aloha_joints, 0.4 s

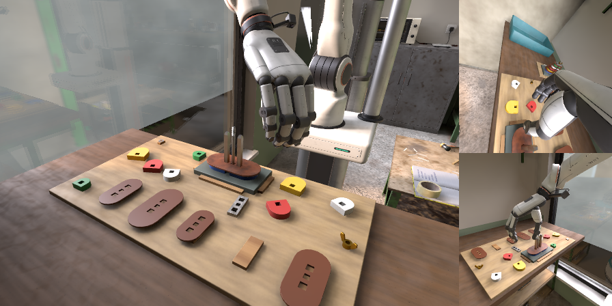R joints 15 1 113 22 70 -112, 540 11 156, 2 -1 -100, 53 85 0, 65, tips 21 23 176, 30 110 178, 5 110 178, -18 110 173, -39 113 155. Torso joints 459. Base. Camera 1054 184 380, -77 -44 -47, -51 86 1
[0.260, 0.025, 1.973, 0.388, 1.225, -1.960, 0.48, 0.021, 0.023, 0.176, 0.030, 0.110, 0.178, 0.005, 0.110, 0.178, -0.018, 0.110, 0.173, -0.039, 0.113, 0.155, 0.459, 0.000, 0.000, 0.000]

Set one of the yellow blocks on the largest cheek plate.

[0.174, 0.237, 1.926, 0.363, 1.322, -2.342, 0.48, 0.021, 0.023, 0.176, 0.030, 0.110, 0.178, 0.005, 0.110, 0.178, -0.018, 0.110, 0.173, -0.039, 0.113, 0.155, 0.459, 0.000, 0.000, 0.000]
